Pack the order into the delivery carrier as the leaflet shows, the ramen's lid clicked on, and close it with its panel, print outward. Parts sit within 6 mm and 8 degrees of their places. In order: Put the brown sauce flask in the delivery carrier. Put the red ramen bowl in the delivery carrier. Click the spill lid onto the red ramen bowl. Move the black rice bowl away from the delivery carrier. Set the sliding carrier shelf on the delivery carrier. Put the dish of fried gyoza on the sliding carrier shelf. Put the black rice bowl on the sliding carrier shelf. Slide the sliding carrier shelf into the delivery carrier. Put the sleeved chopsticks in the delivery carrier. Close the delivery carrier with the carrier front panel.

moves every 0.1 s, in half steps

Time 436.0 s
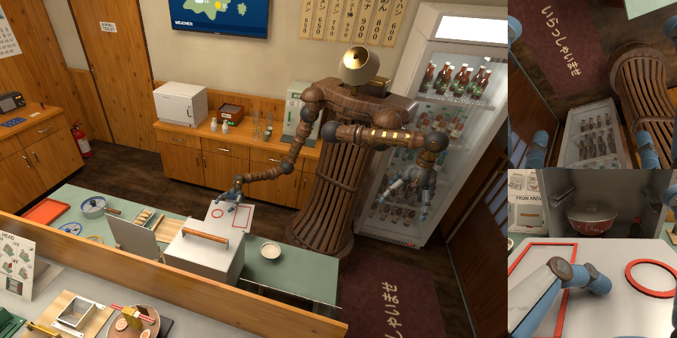C537 R475793536486509401431571516002t500517653i610500679m494539691r464508690e570800662 L671692466500600501401500487195t500610679i610500679m500390679r390500679e597651533

B494505501
hold
hold
hold
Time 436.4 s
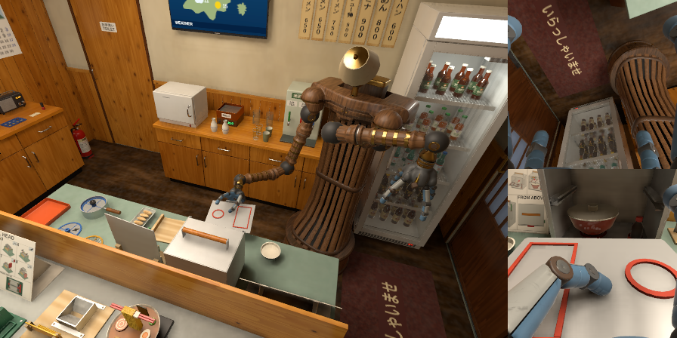C537 R475794536486509401431571516002t500517653i610500679m494539691r464508690e572800663 L671692466500600501401501487195t500610679i610500679m500390679r390500679e599651533

hold
hold
hold
hold
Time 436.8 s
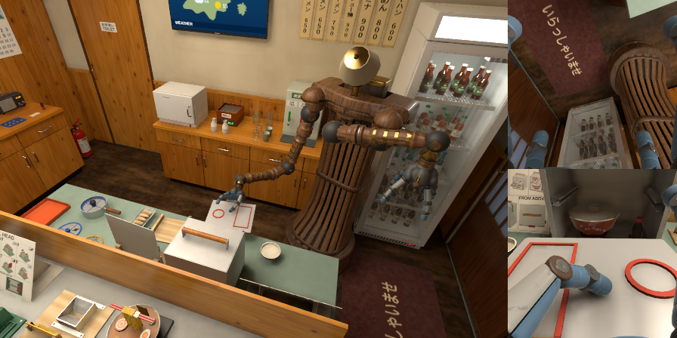C537 R475793537486509401431571516002t500517652i610500679m494539691r464508690e572800663 L672692466500600501401500486195t500610679i610500679m500390679r390500679e599651533

hold
hold
R502484490500504500500
R500470476500510500500
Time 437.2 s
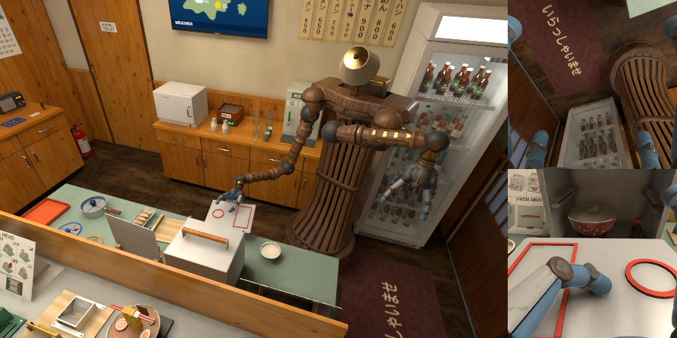C537 R475791535484509402432571517002t500517653i610500679m494539691r464508690e572800662 L671692466500600501401500487195t500610679i610500679m500390679r390500679e599651533

R499454453500520500500
R497446436498526501500
R496464437498518501500
R491490450
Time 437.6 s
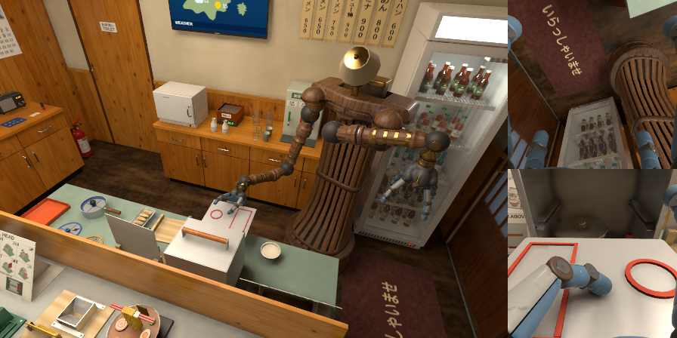C537 R473784522471509405434571526002t500517653i610500679m494539691r464508690e570799659 L672692466500600501401500487195t500610679i610500679m500390679r390500679e599651533

R487504458
R488504462
R492504473
R498502483
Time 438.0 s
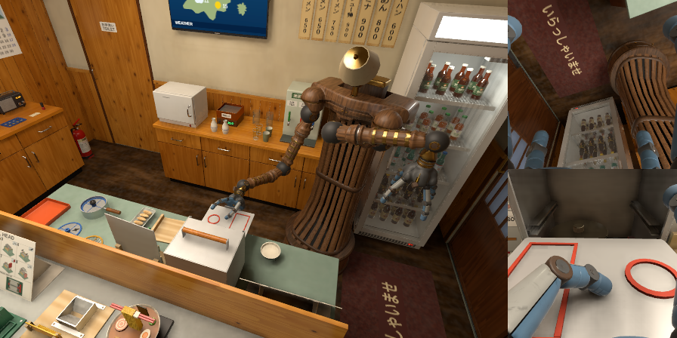C537 R471786515471508405434571526002t500517652i610500679m494539691r464508690e564797656 L671692466500600501401500487195t500610679i610500679m500390679r390500679e599651533

R499500493
hold
R501496502
hold
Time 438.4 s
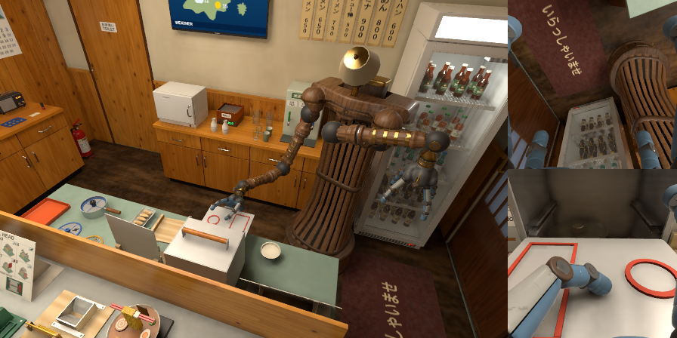C537 R470786514471508405434571526002t500517653i610500679m494539691r464508690e563796655 L671692466500600501401500487195t500610679i610500679m500390679r390500679e599651533

hold
R504494502498502501500
R504492502497502503500
R504492502495500504500
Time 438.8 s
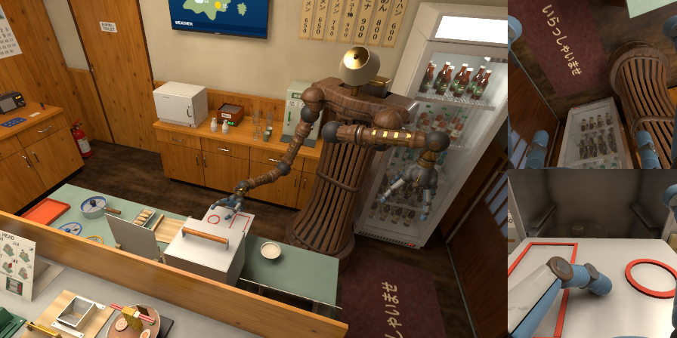C537 R471785514470507405434570526002t500517653i610500679m494539691r464508690e564797655 L671692466500600501401500487195t500610679i610500679m500390679r390500679e599651533

R504492502
R502494499498500501500
R500496494498500501500
R499498490
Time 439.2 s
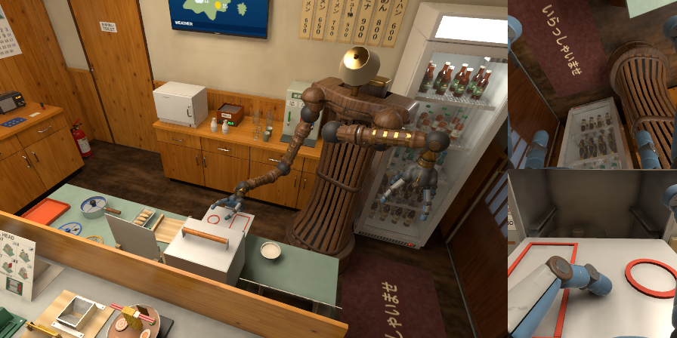C537 R471785513470505405433570525002t500517653i610500679m494539691r464508690e564796655 L671692466500600501401500487195t500610679i610500679m500390679r390500679e599651533

R498496486
R495496483
R495498483
R495498486
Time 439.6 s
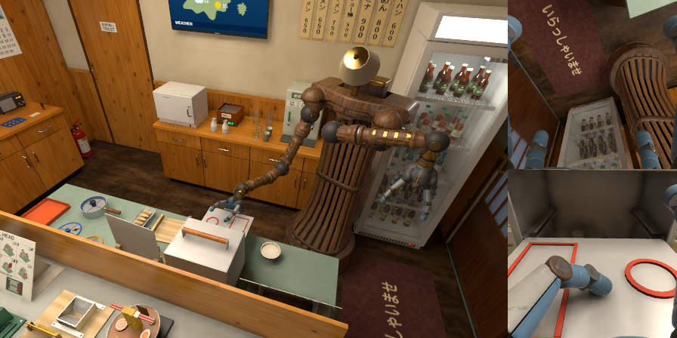C537 R469785509470505405433570525002t500517653i610500679m494539691r464508690e561795653 L671692466500600501401500487195t500610679i610500679m500390679r390500679e599651533

R497498487
R499500490
R501502492
R498502491
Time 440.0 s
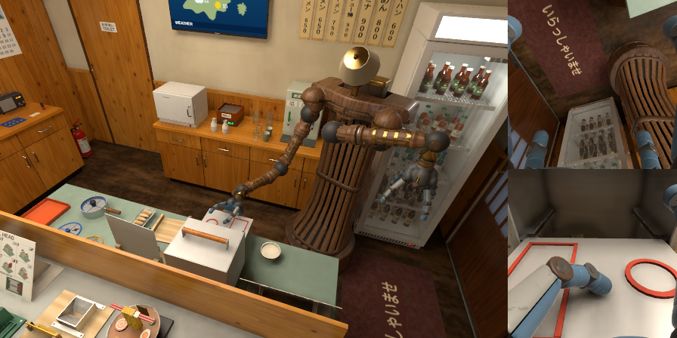C537 R469786506470505405433570525002t500517653i610500679m494539691r464508690e559794652 L671692466500600501401500487195t500610679i610500679m500390679r390500679e599651533

R496500490
R497496487
R498496489
R501498492
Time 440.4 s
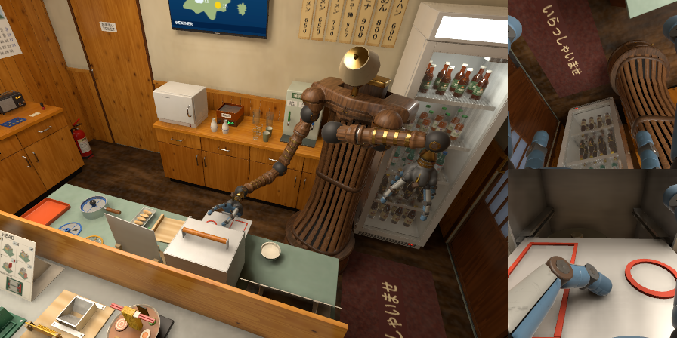C537 R468786503470505405433570525002t500517653i610500679m494539691r464508690e556793650 L671692466500600501401500487195t500610679i610500679m500390679r390500679e599651533

R502496496
R502496499
hold
R501496502
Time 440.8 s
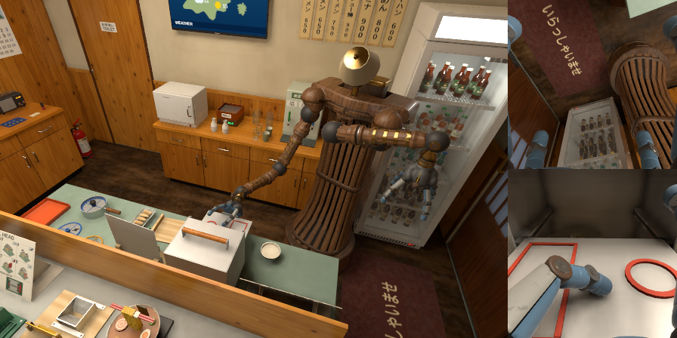C537 R468786503470505405433570525002t500517652i610500679m494539691r464508690e556793650 L671692466500600501401500487195t500610679i610500679m500390679r390500679e599651533

hold
hold
hold
R500496497
R498496491
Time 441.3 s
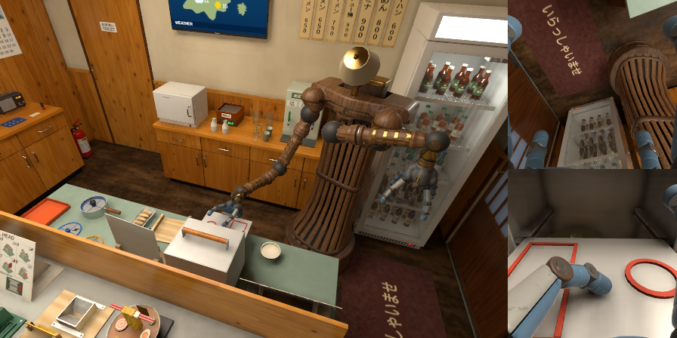C537 R467786502470505405433570525002t500517653i610500679m494539691r464508690e556792649 L671692466500600501401500487195t500610679i610500679m500390679r390500679e599651533

R495496483e475486490
R493498477498500501500
R490498474
R493496471497500500500
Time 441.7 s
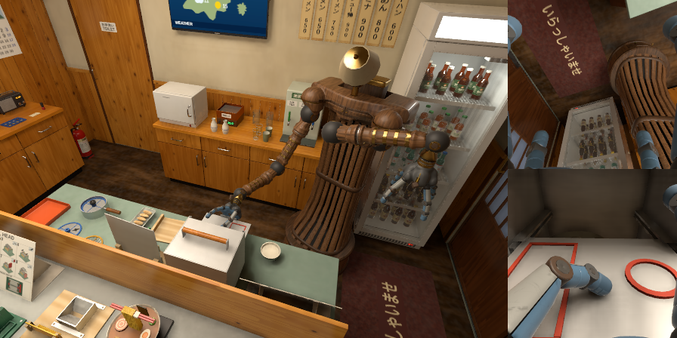C537 R465786497470504405433570524002t500517653i610500679m494539691r464508690e551790647 L671692466500600501401500487195t500610679i610500679m500390679r390500679e599650533

R495496473
R493496474
R494496481
R498496489
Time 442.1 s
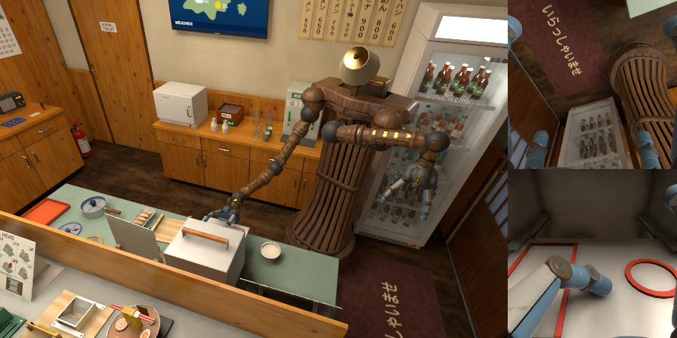C537 R464786491471503405433570523002t500517652i610500679m494539691r464508690e547787642 L671692466500600501401500487195t500610679i610500679m500390679r390500679e599650533

R500496497
hold
hold
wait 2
R504494502
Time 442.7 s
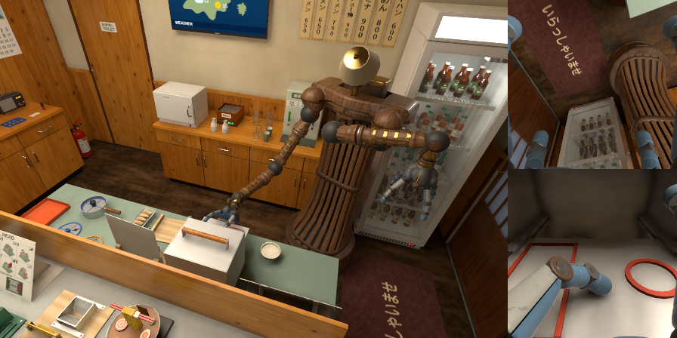C537 R463786491470504405433570524002t500517653i610500679m494539691r464508690e547786642 L671692466500600501401500487195t500610679i610500679m500390679r390500679e599650533

hold
hold
R503496503
hold
Rt500489513
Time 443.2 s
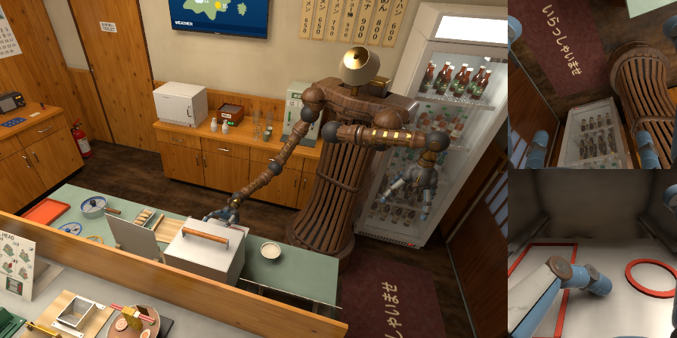C537 R464786491470504405433570524002t500517653i610500679m494539691r464508690e547786642 L671692466500600501401500487195t500610679i610500679m500390679r390500679e599650533

Rt500481517
Rt500489505
Rt500488504
R503494503498500501500t500488504
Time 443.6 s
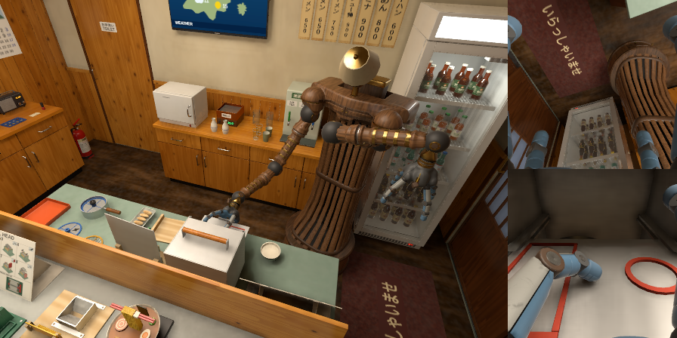C537 R464786491470504405433570524018t500499665i610500679m496536690r466506690e547786642 L671692466500600501401500487195t500610679i610500679m500390679r390500679e599650533

Rt500488504
Rt500488503
Rt500488503
Rt500488503
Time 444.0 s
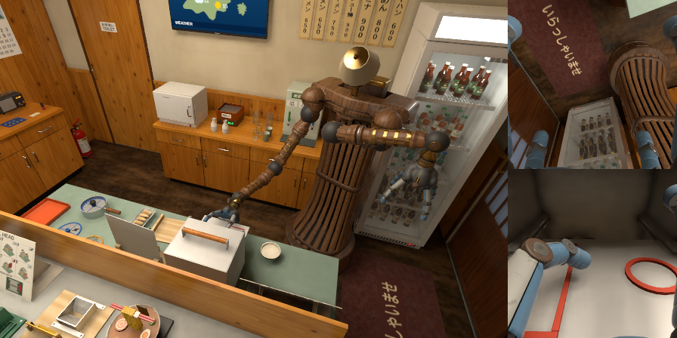C537 R464786491470503405433570523035t500482671i610500679m496536690r466506690e547786642 L671692466500600501401500487195t500610679i610500679m500390679r390500679e599650533

hold
hold
R503504503
R505512509
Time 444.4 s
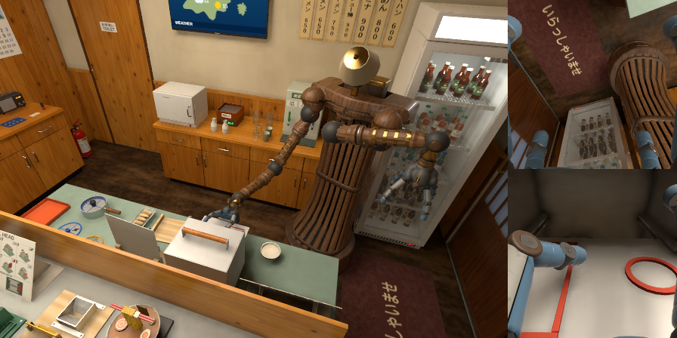C537 R464787491470503405433570523039t500477671i610500679m497536690r466505690e547786642 L671692466500600501401500487195t500610679i610500679m500390679r390500679e599650533

R514518531t500478506
R520518557500500500500
R526516575t500478505
R528506584t500486502
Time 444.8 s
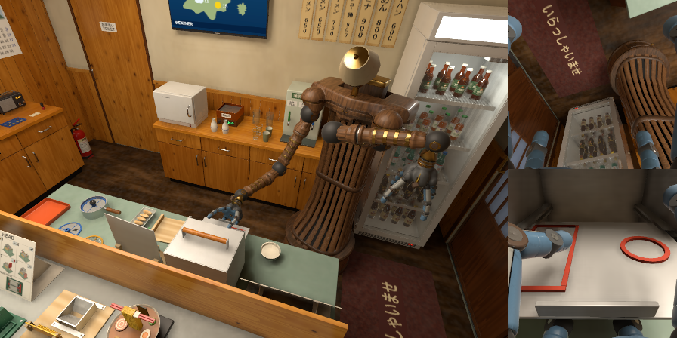C537 R468791504470503405433570524061t500452678i610500679m499532690r468504690e555792649 L671692466500600501401500487195t500610679i610500679m500390679r390500679e599650533

R530502586
R530500586
R530502586
R527502580
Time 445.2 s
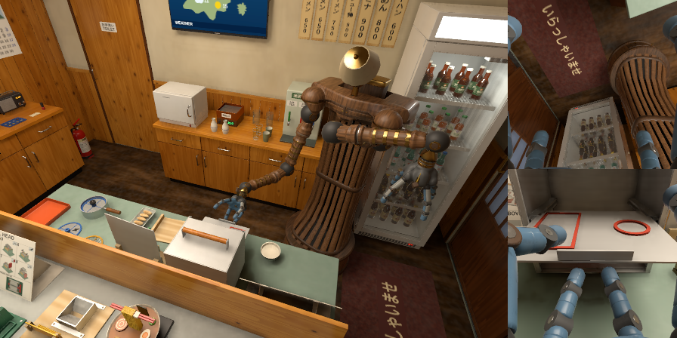C537 R474791523470504405433570524067t500446679i610500679m499532690r468504690e571799658 L672692466500600501401500487195t500610679i610500679m500390679r390500679e599651533

R521500561
R515498538
R506500519t500499500
hold
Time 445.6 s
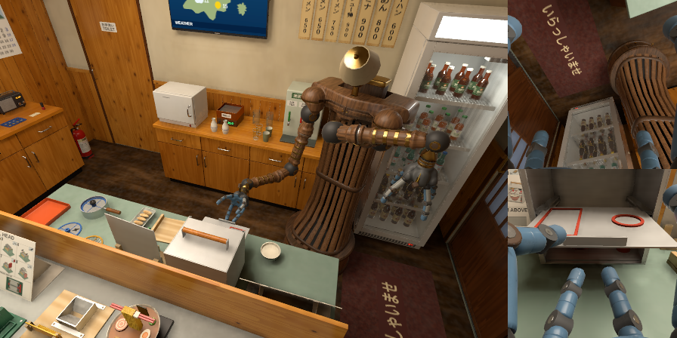C537 R476792530470503405433570524067t500446679i610500679m499532690r468504690e579801661 L672692466500600501401500487195t500610679i610500679m500390679r390500679e599651533

R501498502
hold
Rt500513500i499500499m501508501r492496501
Rt500509504i492500502
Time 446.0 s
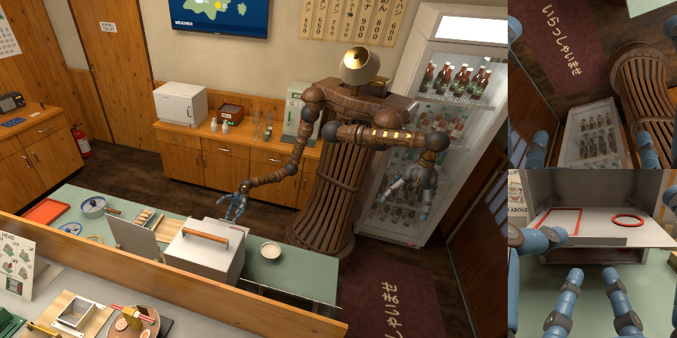C537 R476791530470503405433570523064t500452679i608500679m500536690r464501690e579801661 L671692466500600501401500487195t500610679i610500679m500390679r390500679e599651533

Rt500513502i491500502m501508500r492497501
Rt500521495i490500502m500508500r492499500
Rt500528488i492500501m500508500r492500500
Rt500526488i493500501m500508500r492500500
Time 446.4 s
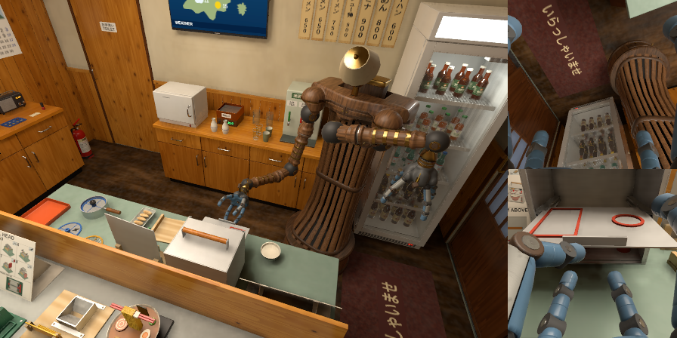C537 R476792530470503405433570523046t500479672i597500681m500545690r455500691e579801661 L671692466500600501401500487195t500610679i610500679m500390679r390500679e599651533

Rt500521489i493500500m500508499r492500500
Rt500519490i494500500m500508499r492500499
Rt500517490i494500500m500507499r492500499
Rt500517489i494500499m500507499r493500499
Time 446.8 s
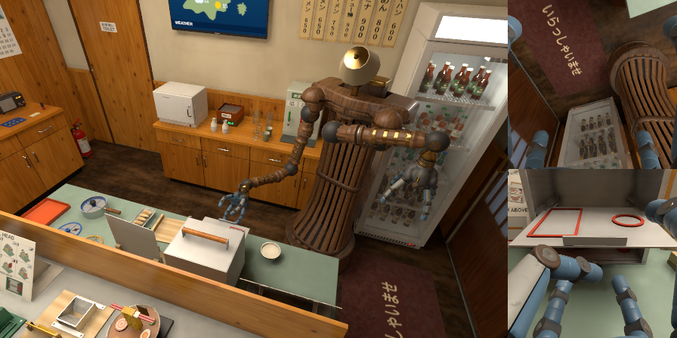C537 R476792530470503405433570523029t500505660i589500681m500554689r446500690e579801661 L671692466500600501401500487195t500610679i610500679m500390679r390500679e599651533

Rt500518480i494500499m500507499r493500499
Rt500518480i494500499m500507498r493500498
Rt500517480i494500499m500507498r493500498
Rt500513480i494500499r493500498
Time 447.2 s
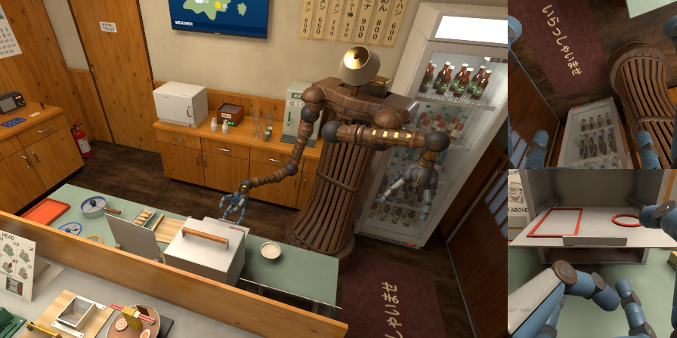C537 R476792530470503405433570523014t500528634i581500680m500562687r438500688e579801661 L671692466500600501401500487195t500610679i610500679m500390679r390500679e599651533

Rm500500498r497500498
Rt500504490m500497498r501500498
R501500502m500496498r504500498
Rt500501498m500495498r505500498
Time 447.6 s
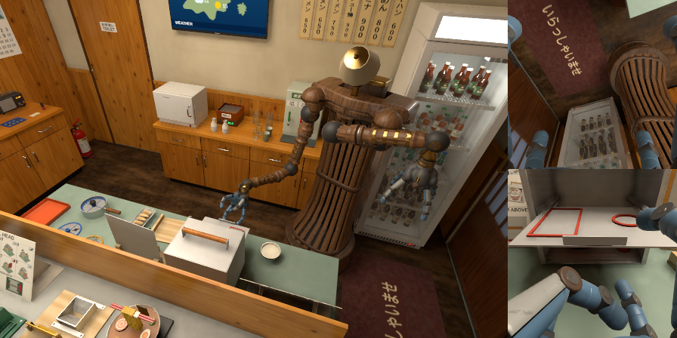C537 R476792530470503405433570523005t500534621i578500679m500559684r439500685e579801661 L671692466500600501401500487195t500610679i610500679m500390679r390500679e599651533

Rt500500501m500495498r506500498
Rt500500501m500495498r506500498
Rm500495498r506500498
Rm500495497r505500498 B501498500
Rm500495497r505500497 B504492500
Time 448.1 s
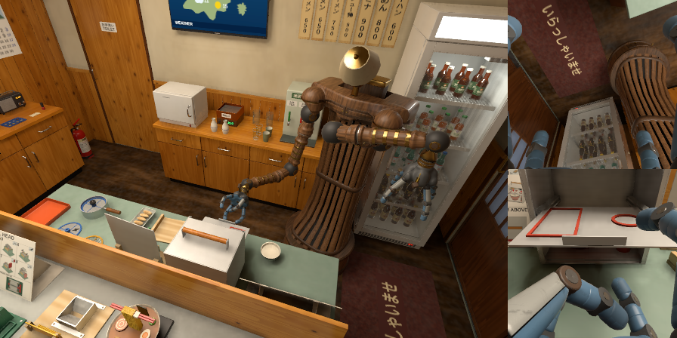C537 R476792530470503405433570523000t500534622i578500679m500550681r448500682e579801661 L671692466500600501401500487195t500610679i610500679m500390679r390500679e599651533

Rm500496498r505500497 B509482500
Rm500498499r504500498 B514473500
R493502504r502500499 B518464500
B521457499
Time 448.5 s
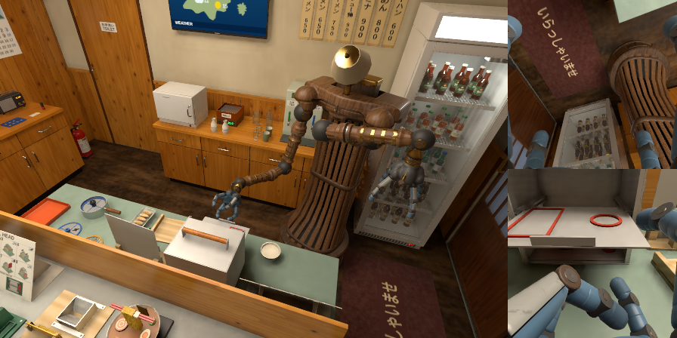C537 R461792534470503405433570524000t500534622i578500679m500548679r452500679e567801664 L657692470500600501401500487195t500610679i610500679m500390679r390500679e587651537

B524451499
B527446500
B529443500
B529441499
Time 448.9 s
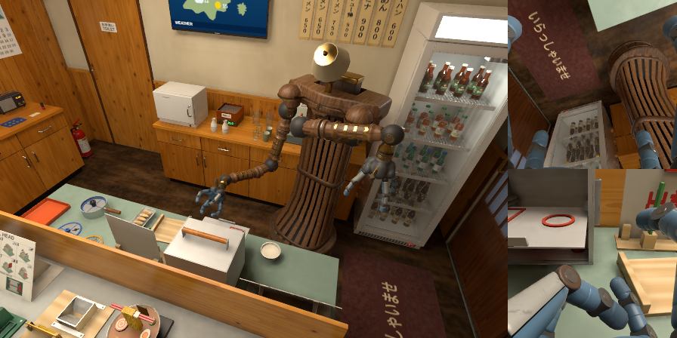C537 R435792542470503405433570524000t500534622i578500679m500548679r452500679e542801672 L631692477500600501401500487195t500610679i610500679m500390679r390500679e562651544

B529440499
B529441500
B529443499
B526447499
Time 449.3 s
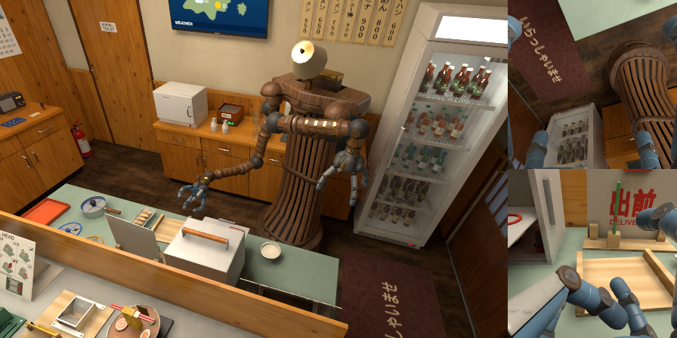C537 R407792550470503405433570524000t500534622i578500679m500548679r452500679e514801680 L602691486500600501401500487195t500610679i610500679m500390679r390500679e534651552

B523453500
B520460500
B517468499
B512476499
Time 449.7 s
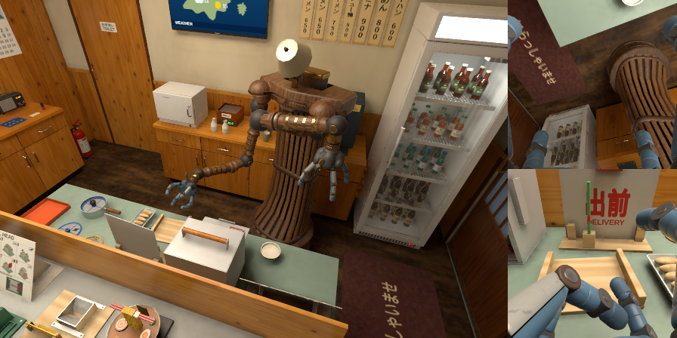C537 R389792556470503405433570524000t500534622i578500679m500548679r452500679e495801686 L584691491501600501401501487195t500610679i610500679m500390679r390500679e514651558

B507485500
B503494500
hold
hold
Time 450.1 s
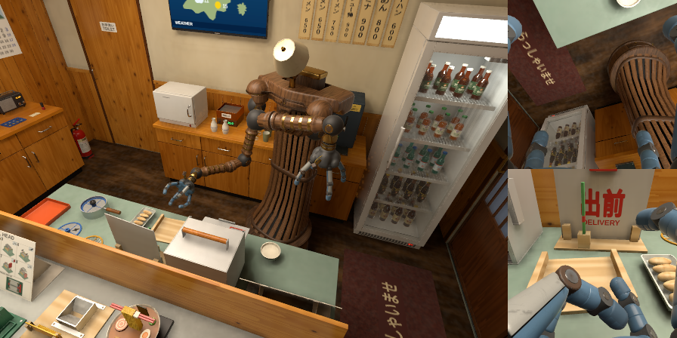C537 R387792556470503405433570524000t500534622i578500679m500548679r452500679e491801687 L582692491500600501401500487195t500610679i610500679m500390679r390500679e510650559

hold
hold
hold
hold
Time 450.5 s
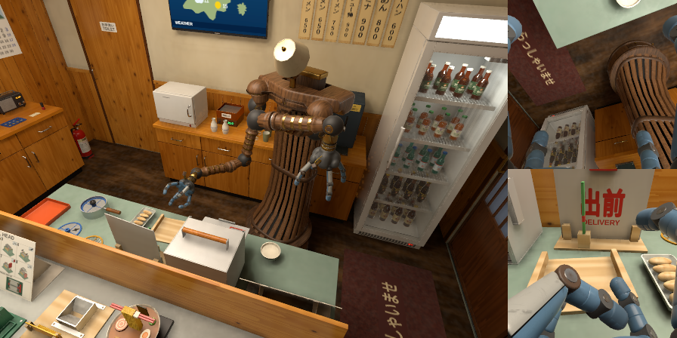C537 R387792556470503405433570524000t500534622i578500679m500548679r452500679e491801687 L582692491500600501401500487195t500610679i610500679m500390679r390500679e510651559

hold
hold
R497500505504500505500
R489504509508500512500
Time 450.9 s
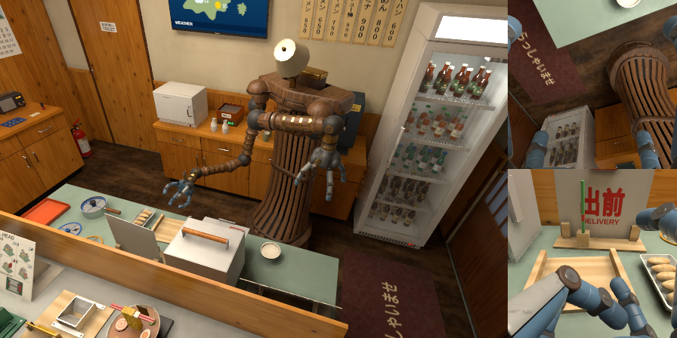C537 R386792557470504405431568525000t500534622i578500679m500548679r452500679e490801687 L582692491500600501401500487195t500610679i610500679m500390679r390500679e510651559

R481506514514498519500
R475508517518498524500
R471508515519496528500
R468506509521496530500
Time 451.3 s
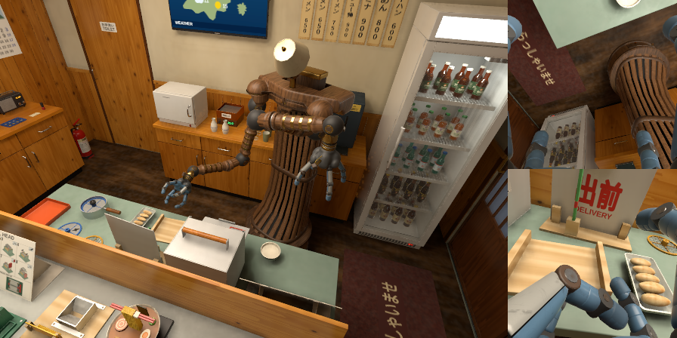C537 R380794560470511405419549531000t500534622i578500679m500548679r452500679e486800687 L582692491500600501401500487195t500610679i610500679m500390679r390500679e510651559

R466504506522496528500
R469504504522496528500
R469502501522494528500
R470500497522492528500
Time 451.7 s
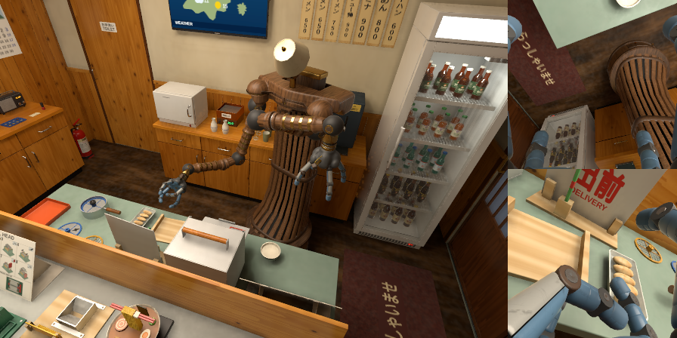C537 R373796560471520407409525534000t500534622i578500679m500548679r452500679e478798686 L582692491500600501401500487195t500610679i610500679m500390679r390500679e510651559

R469498495522492528500
R469500495522492528500
R469498492521492527500
R469500492521492527500
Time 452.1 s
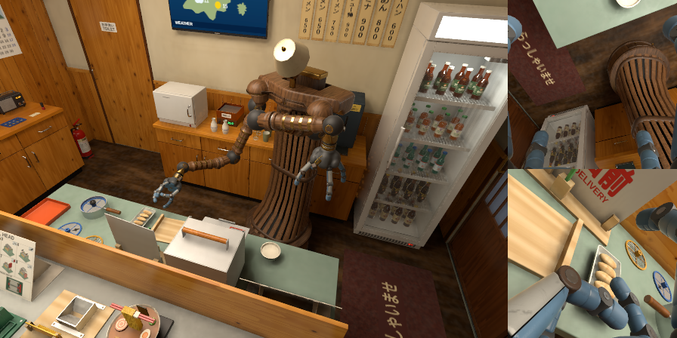C537 R365797558471528409404499530000t500534622i578500679m500548679r452500679e469794685 L582692491500600501401500487195t500610679i610500679m500390679r390500679e510651559

R472498492522490528500
R472498492521488527500e448476498
R472498492521488527500e448474498
R471500494521488527500e451472495
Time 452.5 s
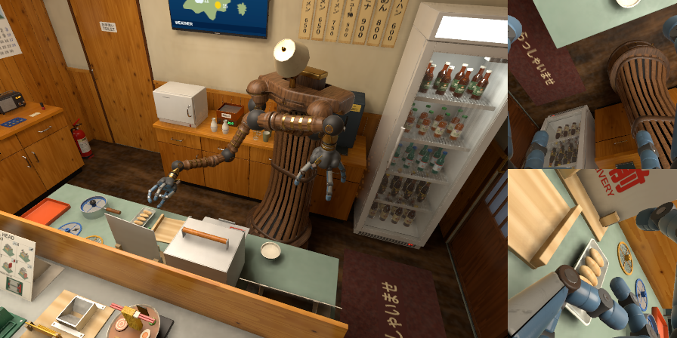C537 R359797556472537411405475519000t500534622i578500679m500548679r452500679e459790685 L582692491500600501401500487195t500610679i610500679m500390679r390500679e510651559

R472500492521488527500
R473500494521488527500
R473500494521486527500
R475500496520484525500
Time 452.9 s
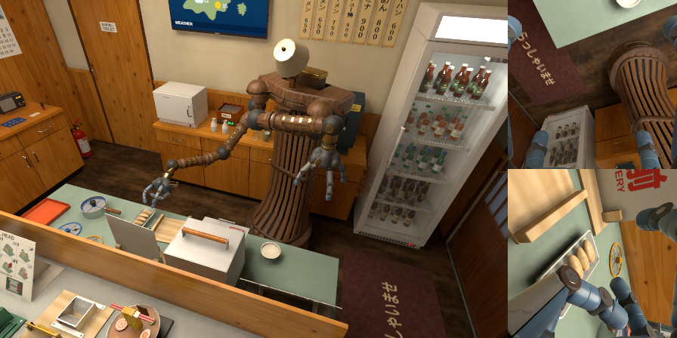C537 R352798555473545415411454503000t500534622i578500679m500548679r452500679e450784683 L582692491500600501401500487195t500610679i610500679m500390679r390500679e510650559

R476502497520484525500
R476502497520484525500
R476502497521484524500
R477504499521484524500
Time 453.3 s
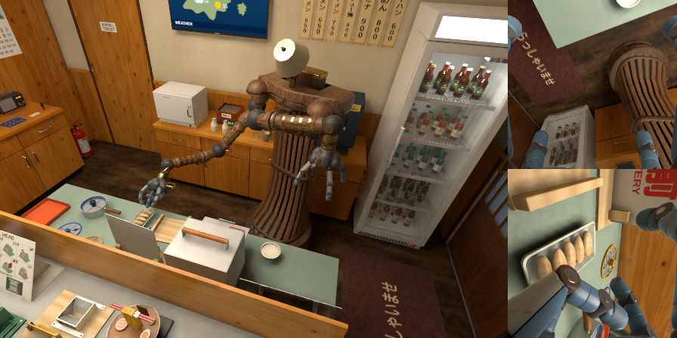C537 R347800554475552419423438485000t500534622i578500679m500548679r452500679e442778682 L582692491500600501401500487195t500610679i610500679m500390679r390500679e510650559

R480504502521482524500
R481504503521480524500
R480504504518480524500e461464495
R481508506520480523500
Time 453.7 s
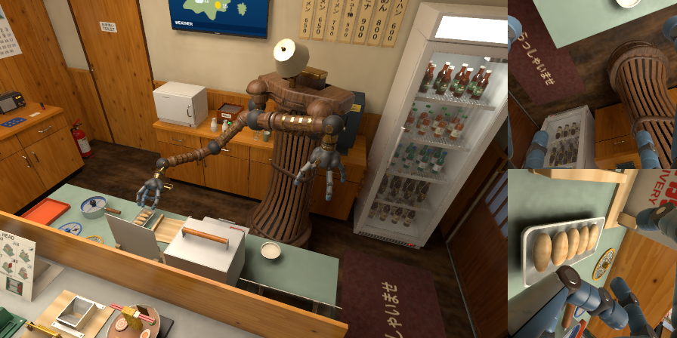C537 R342802554476559423439429464000t500534622i578500679m500548679r452500679e434771681 L582692491500600501401500487195t500610679i610500679m500390679r390500679e510650559

R481508509520480523500
R483508507518480521500
R484510509518478521500
R485510513518478521500
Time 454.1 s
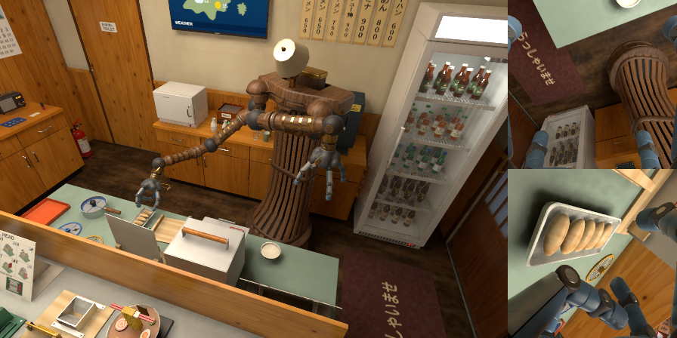C537 R337805556478566428459427446000t500534622i578500679m500548679r452500679e429765680 L582691491500600501401500487195t500610679i610500679m500390679r390500679e510650559

R485510516518478521500
R488512516519478518500
R491508511513484515500
R495504507509490511500
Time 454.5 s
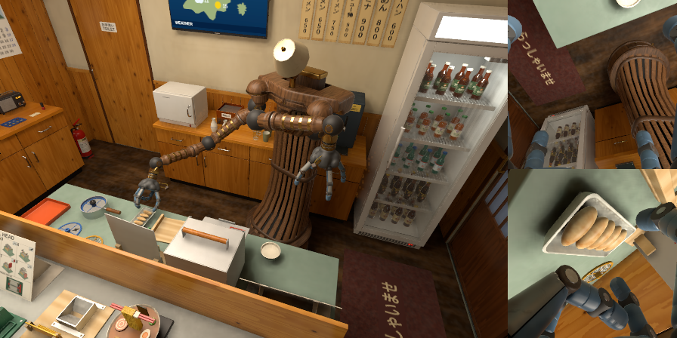C537 R334808559479571433477430433000t500534622i578500679m500548679r452500679e425761680 L582691492500600501401500487195t500610679i610500679m500390679r390500679e510650559

hold
R501498502501498502500
hold
hold
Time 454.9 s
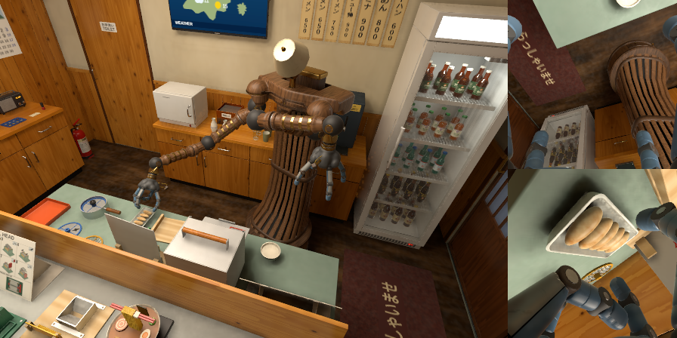C537 R334808559479572433479430431000t500534622i578500679m500548679r452500679e424760679 L582691491500600501401500487195t500610679i610500679m500390679r390500679e510650559

R504496502
hold
R503504497
R501516492
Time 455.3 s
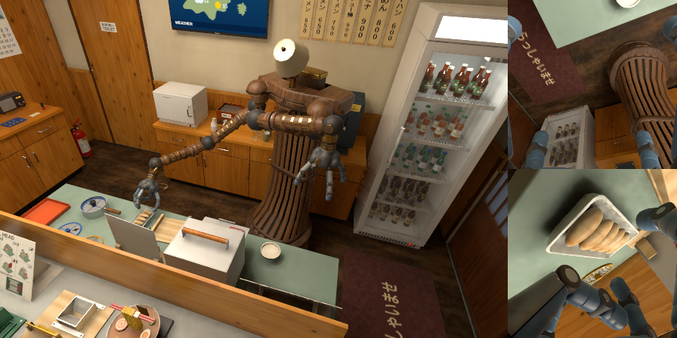C537 R334809559479572433479430431000t500534622i578500679m500548679r452500679e424760679 L582691492500600501401500487195t500610679i610500679m500390679r390500679e510650559

R500530484
R497544476502502499500
R497546476
R497536481
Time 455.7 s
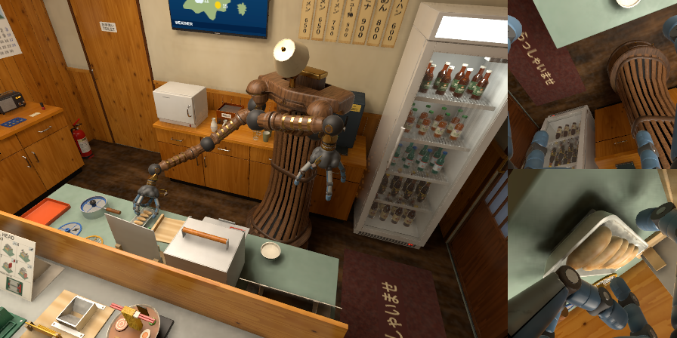C537 R333819554480572434478431431000t500534622i578500679m500548679r452500679e424758672 L582692491500600501401500487195t500610679i610500679m500390679r390500679e510650559

R498522489
R500510494
R503506497
Rt500499503
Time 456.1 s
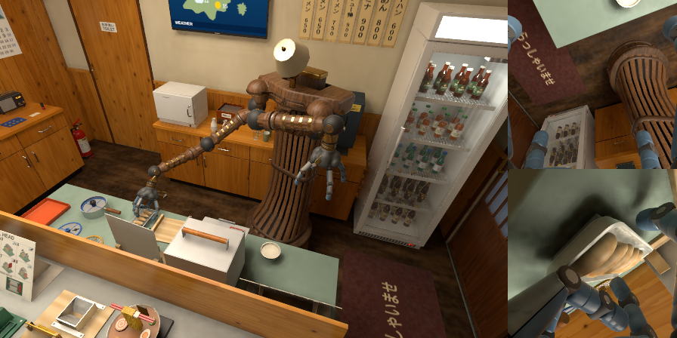C537 R332821553479572434478431431000t500535621i578500679m500548679r452500679e424757669 L582691492500600501401500487195t500610679i610500679m500390679r390500679e510650559

Rt500500506
Rt500499506
Rt500498505
Ri484500500r507500502
